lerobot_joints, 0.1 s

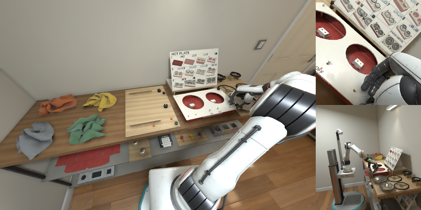R joints 58 27 80 17 79 -112, 503 -449 92, 0 0 -100, 95 30 0, 26, tips 21 43 177, 34 90 178, 9 89 178, -14 57 94, -30 56 84. Torso joints 432. Base. Head -5 45. Camera 22 148 622, 70 -6 -71, -9 -100 0
{"j1.pos": 57.7, "j2.pos": 27.4, "j3.pos": 80.0, "j4.pos": 16.7, "j5.pos": 79.5, "j6.pos": -112.0, "grip.pos": 19, "thumb_x.pos": 20.9, "thumb_y.pos": 42.5, "thumb_z.pos": 176.9, "index_x.pos": 33.5, "index_y.pos": 89.5, "index_z.pos": 178.1, "middle_x.pos": 8.7, "middle_y.pos": 89.4, "middle_z.pos": 177.9, "ring_x.pos": -13.9, "ring_y.pos": 57.0, "ring_z.pos": 94.0, "little_x.pos": -30.0, "little_y.pos": 55.8, "little_z.pos": 84.1, "t1.pos": 432.4, "forward.pos": 0.0, "left.pos": 0.0, "turn_left.pos": 0.0, "pan.pos": -5.0, "tilt.pos": 45.1}

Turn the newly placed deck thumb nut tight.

{"j1.pos": 59.3, "j2.pos": 30.5, "j3.pos": 75.4, "j4.pos": 15.3, "j5.pos": 82.4, "j6.pos": -113.2, "grip.pos": 18, "thumb_x.pos": 21.5, "thumb_y.pos": 43.4, "thumb_z.pos": 176.7, "index_x.pos": 33.3, "index_y.pos": 88.8, "index_z.pos": 177.9, "middle_x.pos": 8.9, "middle_y.pos": 89.0, "middle_z.pos": 177.6, "ring_x.pos": -14.0, "ring_y.pos": 57.0, "ring_z.pos": 93.3, "little_x.pos": -29.7, "little_y.pos": 55.9, "little_z.pos": 84.0, "t1.pos": 432.3, "forward.pos": 0.1, "left.pos": 0.1, "turn_left.pos": 0.0, "pan.pos": -5.0, "tilt.pos": 44.9}
